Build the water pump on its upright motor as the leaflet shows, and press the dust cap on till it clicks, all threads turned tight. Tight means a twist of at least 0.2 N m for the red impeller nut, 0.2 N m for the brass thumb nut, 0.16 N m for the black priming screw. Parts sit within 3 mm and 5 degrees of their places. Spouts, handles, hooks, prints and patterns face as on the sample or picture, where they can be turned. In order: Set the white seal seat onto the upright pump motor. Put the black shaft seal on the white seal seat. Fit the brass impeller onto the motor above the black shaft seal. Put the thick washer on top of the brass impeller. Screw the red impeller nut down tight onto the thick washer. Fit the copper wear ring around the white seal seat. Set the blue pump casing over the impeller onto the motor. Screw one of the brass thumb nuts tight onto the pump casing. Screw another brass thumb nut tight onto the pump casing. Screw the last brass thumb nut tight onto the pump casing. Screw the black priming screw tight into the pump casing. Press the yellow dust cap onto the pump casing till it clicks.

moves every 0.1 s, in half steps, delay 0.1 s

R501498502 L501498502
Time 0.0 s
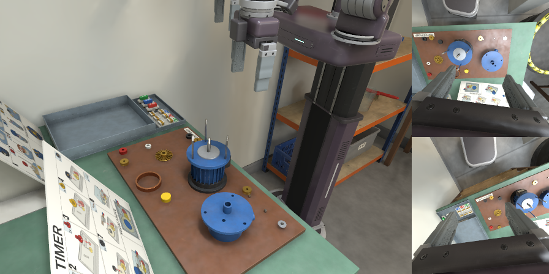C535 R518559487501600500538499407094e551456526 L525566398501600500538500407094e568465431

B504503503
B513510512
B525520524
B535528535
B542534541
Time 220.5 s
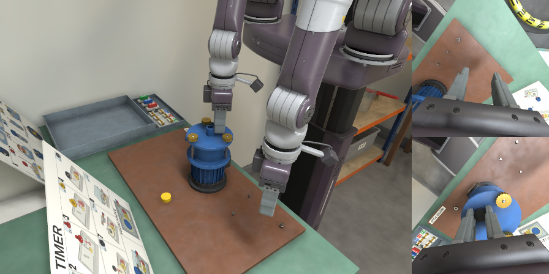C535 R513612421500600500498500400028e524492450 L537619360500600500465500406046e555496378

R501498502500412500500
R501500502500390500500
R499500502500386500500
R499498504500388500500
R501498504500394500500
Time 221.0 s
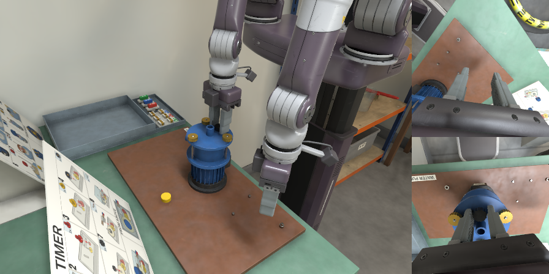C535 R513612421500600500573500432030e524492450 L537619360500600500465500406046e555496378

R501498502500432500500
R501498502500482500470
R501498502500542500500
R501500502500590500500
R501500502500610500500
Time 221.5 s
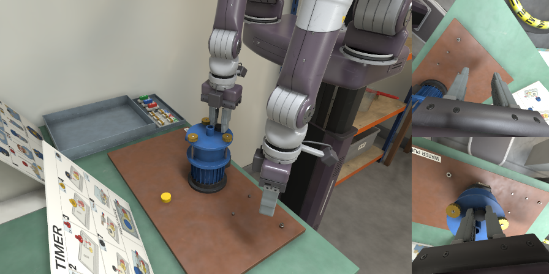C535 R513612421500600500584500446023e524492450 L537619360500600500465500406046e555496378

R501500502500612500500
R501500502500612500500
R501498502499606502500
R501498502499566502500
R501498502500518500510
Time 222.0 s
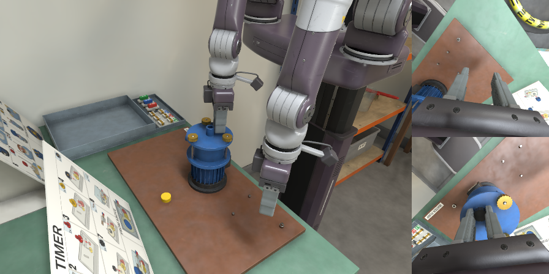C535 R513612421500600500502500400023e524492450 L537619360500600500465500406046e555496378

R501498502500458500507
R501498502500412500500
R501500502500392500500
R501500502500386500500
R499498502500388500500
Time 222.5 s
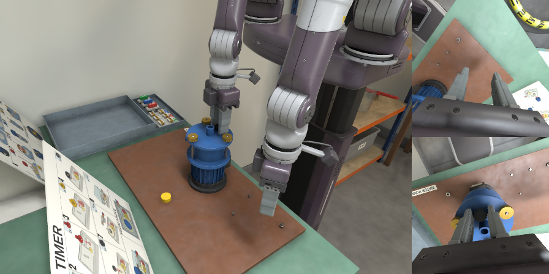C535 R514612421500600500558500418030e524492450 L538619360500600500465500406046e555496378

R499498502500394500500
R501498504500434500500
R501498504500484500470
R501498502500542500500
R501500502500588500500
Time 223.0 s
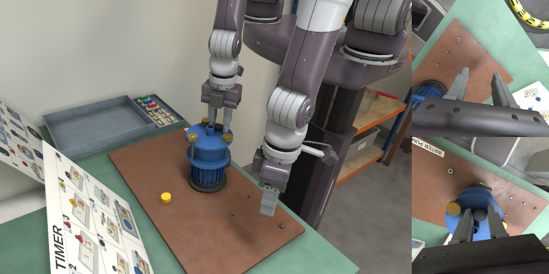C535 R513612421500600500592500461023e524492450 L537619360500600500465500406046e555496378

R501498502500610500500
R501498502500612500500
R501498502500614500500
R501498502499606502500
R501498502499566502500
